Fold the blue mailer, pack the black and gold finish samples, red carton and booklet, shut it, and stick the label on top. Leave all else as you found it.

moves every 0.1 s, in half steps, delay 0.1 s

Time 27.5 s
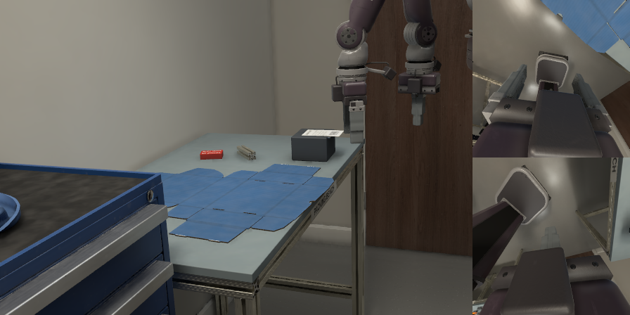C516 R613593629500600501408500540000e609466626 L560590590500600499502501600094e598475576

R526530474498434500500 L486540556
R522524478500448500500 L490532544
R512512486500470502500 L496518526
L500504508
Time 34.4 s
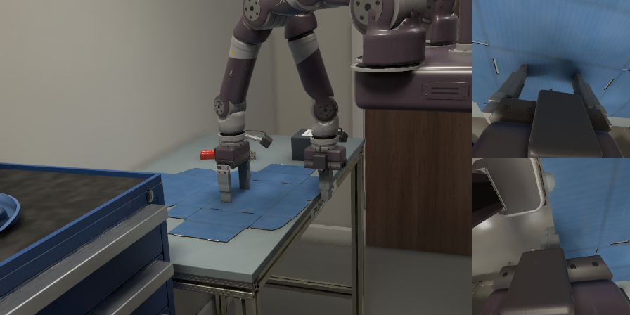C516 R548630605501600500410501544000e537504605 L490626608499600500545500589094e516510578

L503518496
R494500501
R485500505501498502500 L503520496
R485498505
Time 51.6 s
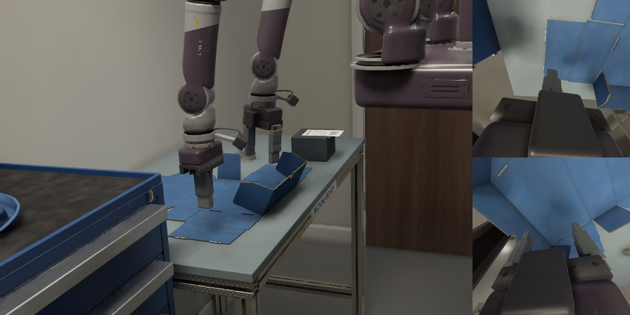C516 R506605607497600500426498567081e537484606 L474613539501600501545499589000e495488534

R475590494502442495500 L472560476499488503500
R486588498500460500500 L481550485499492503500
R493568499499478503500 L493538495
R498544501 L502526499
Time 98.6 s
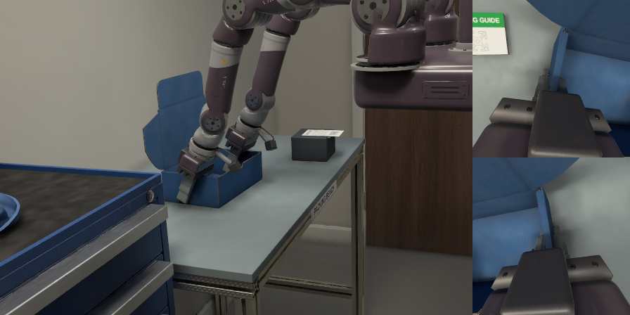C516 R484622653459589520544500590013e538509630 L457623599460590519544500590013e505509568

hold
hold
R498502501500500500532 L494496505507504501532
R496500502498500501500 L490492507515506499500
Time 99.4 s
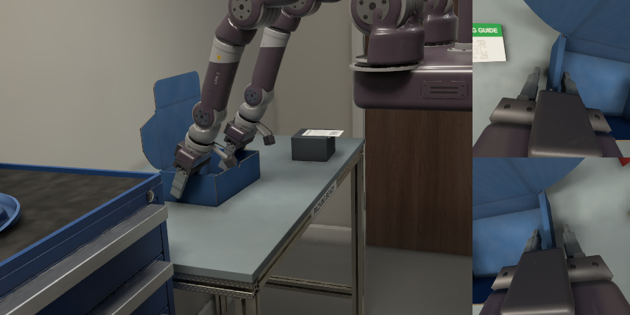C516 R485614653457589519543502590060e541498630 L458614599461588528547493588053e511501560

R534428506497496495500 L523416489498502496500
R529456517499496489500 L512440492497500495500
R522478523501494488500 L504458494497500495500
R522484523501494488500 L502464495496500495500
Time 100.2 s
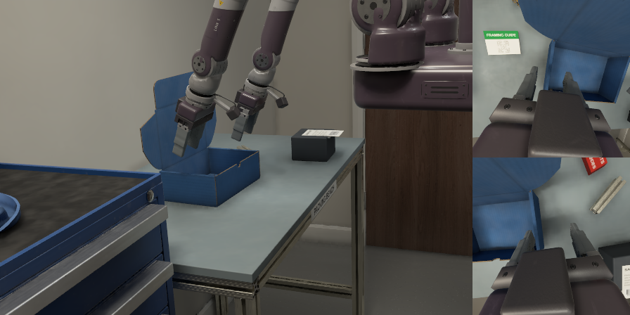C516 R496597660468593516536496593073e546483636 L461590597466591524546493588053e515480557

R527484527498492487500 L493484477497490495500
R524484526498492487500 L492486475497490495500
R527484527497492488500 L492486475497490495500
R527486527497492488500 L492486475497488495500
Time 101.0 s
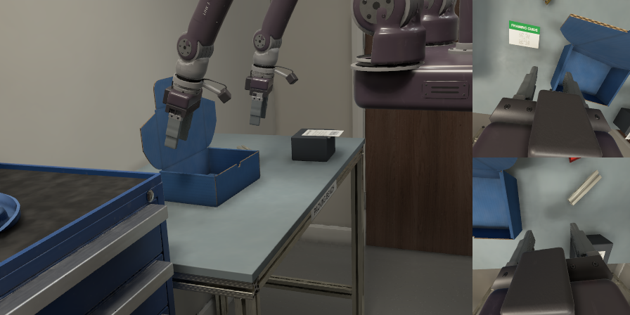C516 R511589676488599505518497598073e554479648 L455584581472595512515492599053e512477549

R554470556492482479500 L459500389498416483500
R528482531498490487500 L462512396504418480500
R510494506 L466530412508418480500
Re497506499 L474552433511414481500e440550474
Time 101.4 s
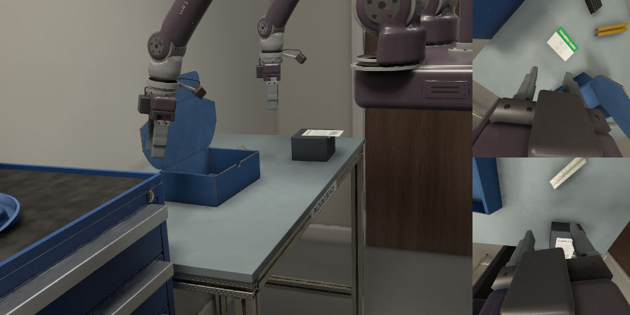C516 R520584686500600500506500600073e557479652 L446586559483599499455493589053e503482540

L482568453509416482500
L492576475507426483500
L498568492505442488500
L499538498503468496500
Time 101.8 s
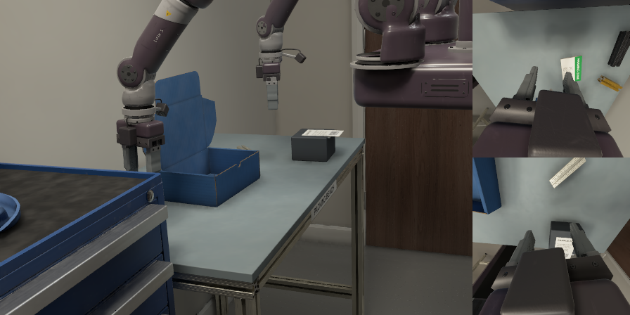C516 R519584686500600500507500600073e557479652 L443601550498600500412498548053e494497537

L502512499
hold
L503498501500502500500
hold
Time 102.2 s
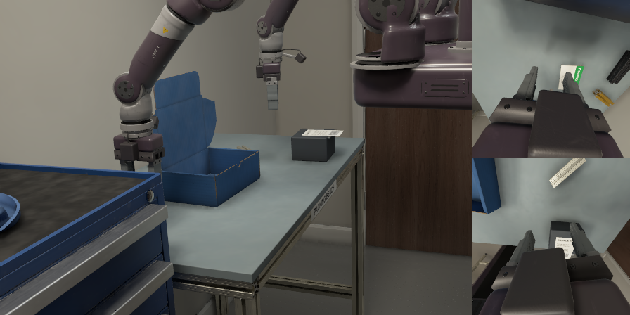C516 R520584686500600500507500600073e557479652 L443604550498600500408498540053e493498537

hold
hold
R502498499
L503496496
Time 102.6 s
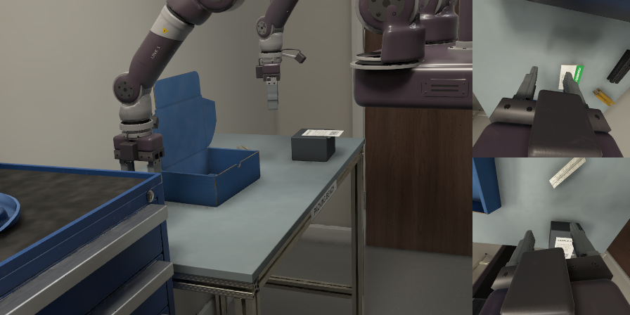C516 R519584686500600500507500600073e557479652 L443604550499600500409499540053e493498537

hold
hold
hold
B503500500
B512501501
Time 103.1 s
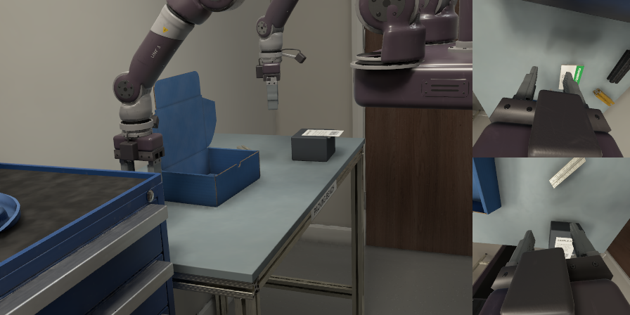C516 R519584686500600500507500600073e557479652 L443604550499600500409499540053e493498537

R502498499 B523502501
B533502501
R494502501 B542502502
B549503502
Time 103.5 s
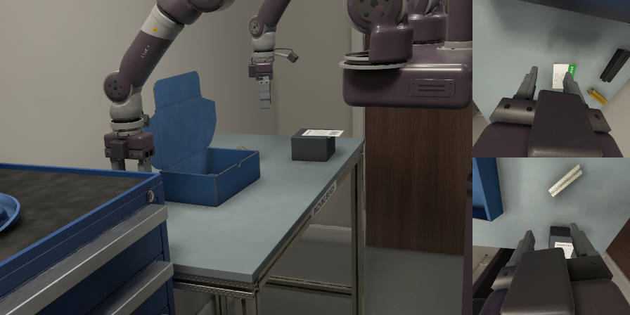C516 R509583690500600500506500600073e544479657 L433603553499600501408499540053e481499542

B553503502
B555503502
B554503503
B550504502
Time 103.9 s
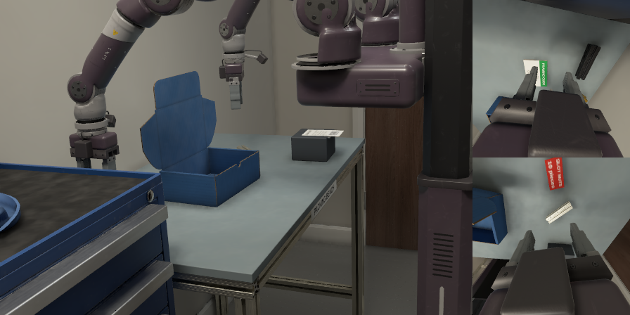C516 R486584699500600500506500600073e521479666 L411604562499600500408499540053e459498551

B545503502
B537502502
B527501501
B516501500
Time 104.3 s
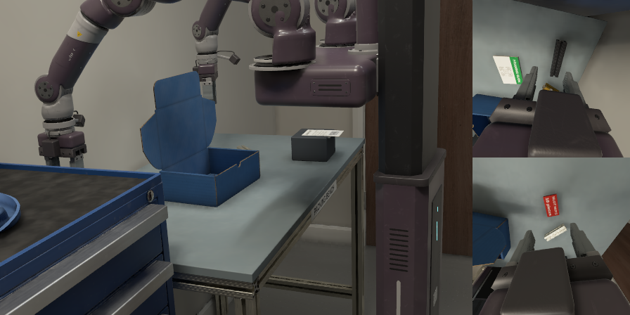C516 R468584706500600500505500600073e506478672 L393604568499600500408499539053e444498556

hold
hold
hold
hold
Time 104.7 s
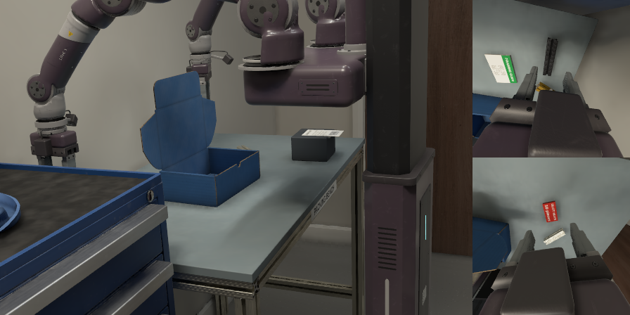C516 R467583706500600500505500600073e505478673 L392603569499600501408499539053e443498557

R496502502
hold
hold
hold
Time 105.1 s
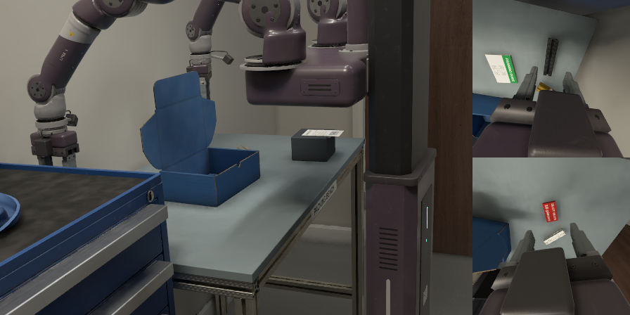C516 R466584707500600500505500600073e504479673 L391604569499600500408499539053e443498557

R511534499 L502526499
R516572501 L499556498499498498500
R516588501 L497572499
R516580501 L497572499
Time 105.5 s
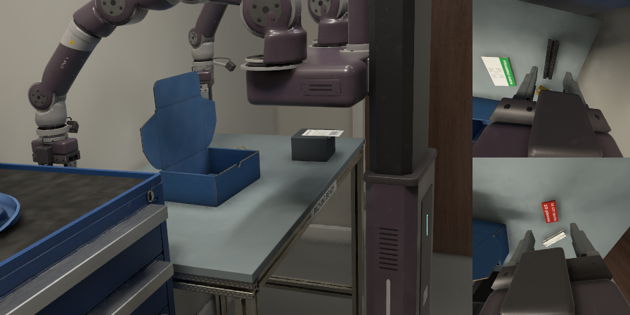C516 R468594707500600500505500600073e503488675 L391612569500600500408500538053e441508557

R513548498 L499562498
R508514498 L504548498
L504526498
hold
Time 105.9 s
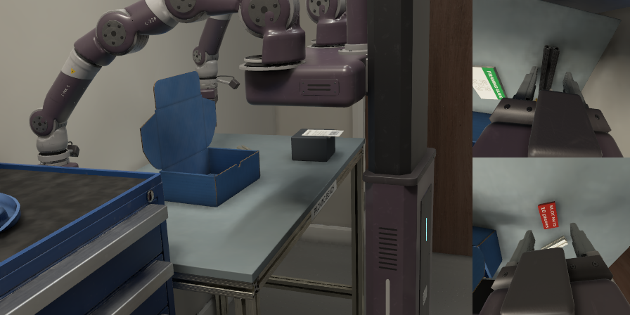C516 R470603707500600500505500600073e503492677 L391625569500600500408500538053e441519557

hold
L502498499500500500467
hold
hold
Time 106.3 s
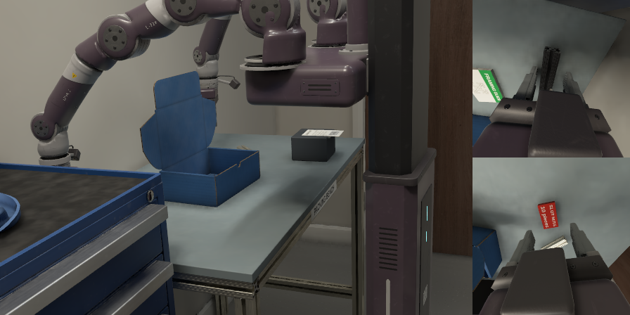C516 R470603707500600500505500600073e503492677 L391625569500600500408500538025e441519557

hold
hold
L502496499500500500494
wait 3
R500528496 L502466499
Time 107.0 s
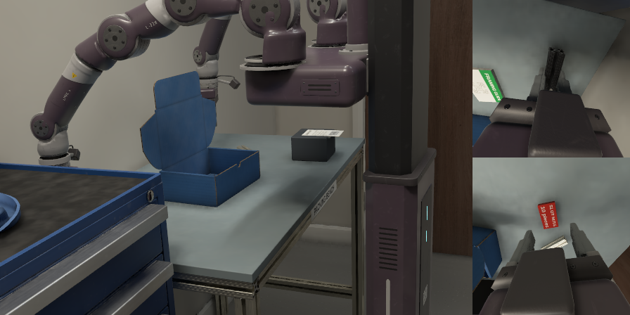C516 R470603707500600500505500600073e503492677 L391625569500600500408500538025e441519557

R497558493 L504430498
R498572492 L506404499
R499572494 L514394498500504500500
R500564496501498502500 L542410496500516500500
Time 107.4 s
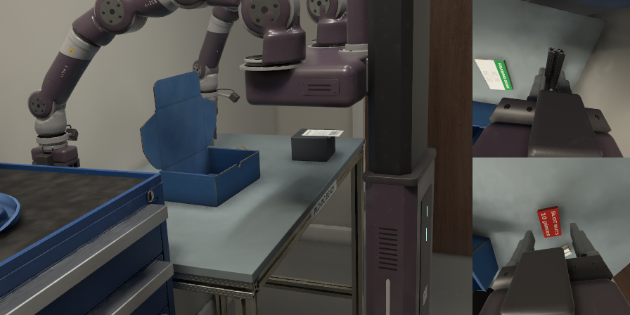C516 R469617706500600500505500600073e500505677 L392607569499600500408499539025e442500557

R503550496501498502470 L574436492501530497500
R504528498 L605466488501544497500
L628486486499554498500
L642496486499558498500
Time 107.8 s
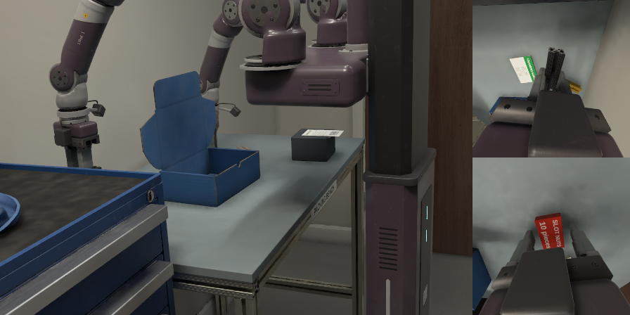C516 R469624706500600500504500600073e500511678 L412598567498600501424498565025e451482556

L643498488498560496500
L631498502498560496500
L619498521499560498500
L604498548499560498500
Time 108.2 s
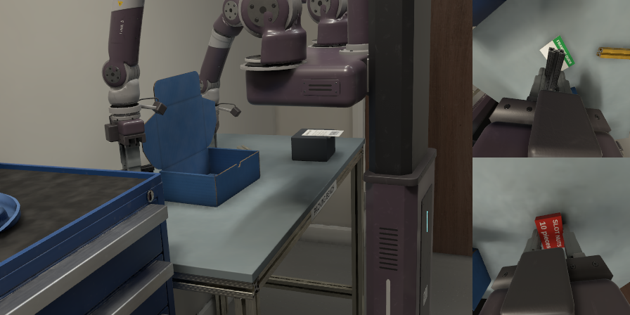C516 R469624706500600500504500600045e500511678 L440598568499600500460500592025e461473560

L590498575501560497500
L576498599501558497500
L565498615502560499500
L560498622502560499500
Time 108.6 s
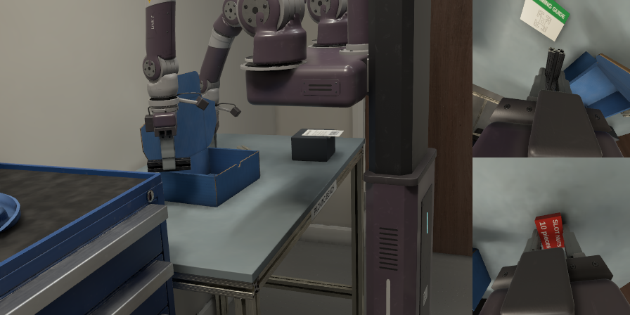C516 R469624706500600500504500600045e500511678 L456597588499600500503500600025e471472576

L559500620502558499500
L555514607501552497500
L544534588501542497500
R501498497 L525566552502526499500
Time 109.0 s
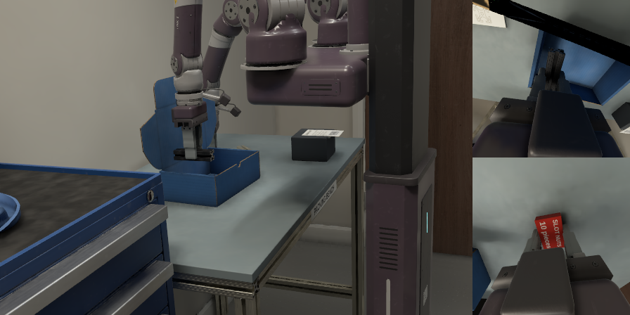C516 R469624706500600500504500600045e500511678 L467601612500600499540501592025e481478592

L511594519
L503596501
L501578497
L501548497
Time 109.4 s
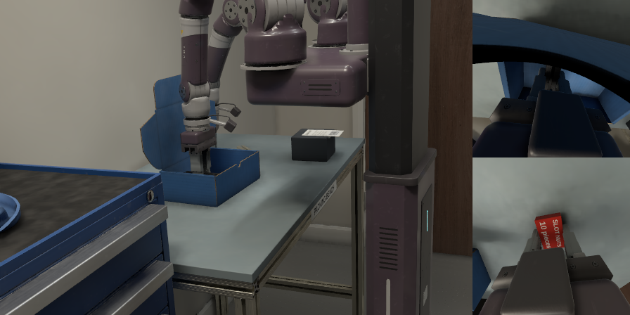C516 R469624706500600500504500600045e500511678 L468621614500600499544501590025e479495598

L503524496503500501510
hold
L501502497
hold
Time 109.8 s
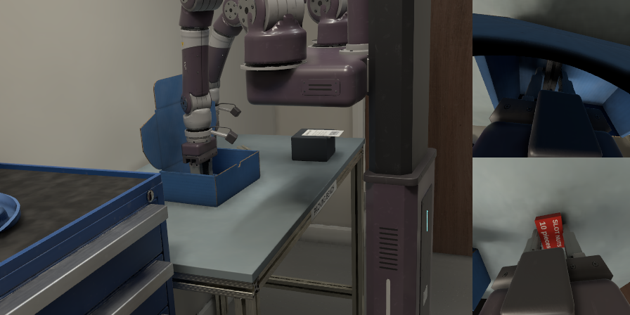C516 R469624706500600500504500600045e500511678 L469624614500600500544500590035e479498598

hold
hold
R501468497 L501466497
R501438497 L503432496
R501410497 L501408493500502500500
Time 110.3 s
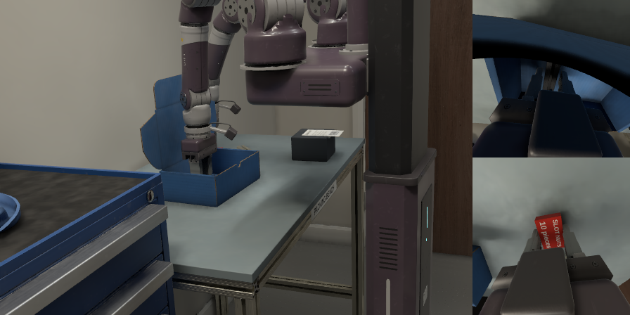C516 R469618706500600500504500600045e501505677 L468617614499600501544500590035e480492597

R501398497 L496402482500502500518
R501406497 L481420456499506498500
R501426497 L466448428499510498500
R499458498 L451474401500512500500
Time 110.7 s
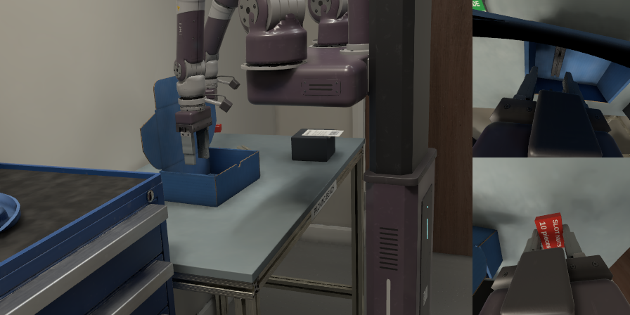C516 R469599706499600500504500600045e503489675 L464600606500600501548499588053e478476587

R499484498 L443488383498514501500
L440494378497516499500
L438496383498516501500
L434500407498516501500
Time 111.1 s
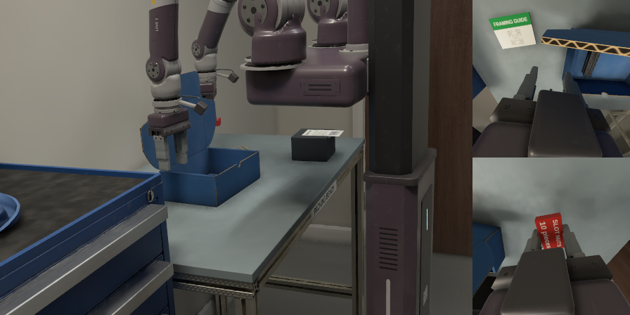C516 R469598706500600500504500600045e503488675 L451599581500600501557499582053e467473571

L429500438498516501500
L415502480498514501500
L407506519498514501500
L399510552498516501500
